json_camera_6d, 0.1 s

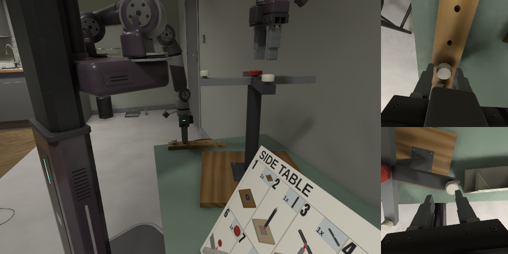R 197 -189 618, 3 95 32, 32 29 -90, 43. L -29 55 1185, 4 95 32, 7 32 -95, 43. Base. Camera 478, -4 -95 -32
{"right": {"position": [0.197, -0.189, 0.618], "rotation": [0.946, -0.126, 0.300, 0.325, 0.293, -0.899], "gripper": 0.043}, "left": {"position": [-0.029, 0.055, 1.185], "rotation": [0.997, -0.062, 0.054, 0.071, 0.316, -0.946], "gripper": 0.043}, "base": [0.000, 0.000, 0.000]}

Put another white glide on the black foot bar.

{"right": {"position": [0.197, -0.189, 0.618], "rotation": [0.946, -0.126, 0.300, 0.324, 0.293, -0.899], "gripper": 0.043}, "left": {"position": [-0.029, 0.064, 1.188], "rotation": [0.996, -0.069, 0.060, 0.078, 0.312, -0.947], "gripper": 0.043}, "base": [0.000, 0.000, 0.000]}
